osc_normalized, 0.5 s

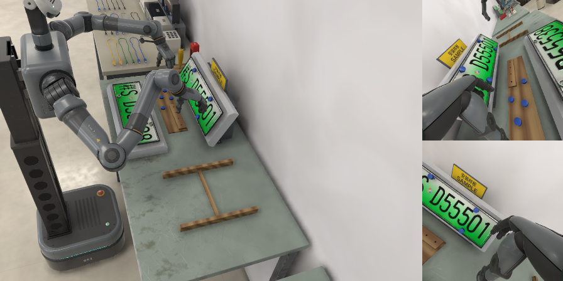R 560 -250 266, 1 9 -100, 100 1 1, 80, tips 17 -2 124, 28 95 125, 6 95 125, -17 95 121. L 599 236 152, 0 0 -100, -45 89 0, 70, tips 16 13 122, 29 -103 125, 6 -44 76, -13 -40 67. Base. Camera 129 -1348 1209, 33 65 -69, 92 -37 9

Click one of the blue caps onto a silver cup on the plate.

[0.000, 0.000, 0.000, 0.000, 0.000, 0.000, -0.67, 0.000, 0.000, 0.000, 0.000, 0.000, 0.000, 0.000, 0.000, 0.000, 0.000, 0.000, 0.000, -0.136, 0.114, -0.293, -0.006, -0.243, -0.184, 0.17, 0.001, -0.122, -0.045, -0.010, 0.118, -0.057, 0.000, 0.000, 0.000, 0.000, 0.000, 0.000, 0.000, 0.000, 0.000]
